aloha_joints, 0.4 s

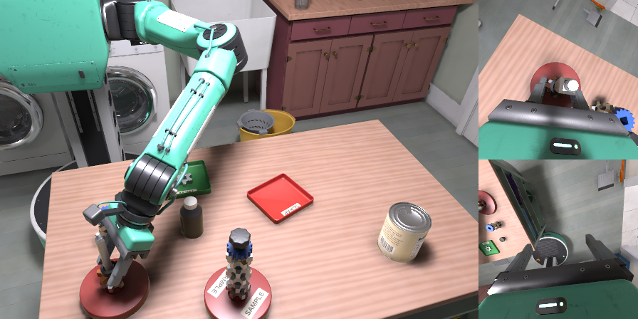R joints 138 29 -124 70 -50 99 -148, 636 -257 409, 0 0 -100, 0 -100 0, 110. L joints 98 33 -113 68 126 -50 136, 775 175 77, 23 -48 -85, -91 -42 0, 48. Torso joints 465. Base. Camera 1256 330 737, -75 14 -65, 17 98 2
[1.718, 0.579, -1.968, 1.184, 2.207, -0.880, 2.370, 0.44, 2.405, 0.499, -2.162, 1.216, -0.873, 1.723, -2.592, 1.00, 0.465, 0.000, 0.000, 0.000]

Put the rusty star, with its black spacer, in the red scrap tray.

[1.728, 0.582, -1.965, 1.189, 2.205, -0.887, 2.377, 0.35, 2.405, 0.500, -2.162, 1.217, -0.873, 1.723, -2.591, 1.00, 0.465, 0.000, 0.000, 0.000]
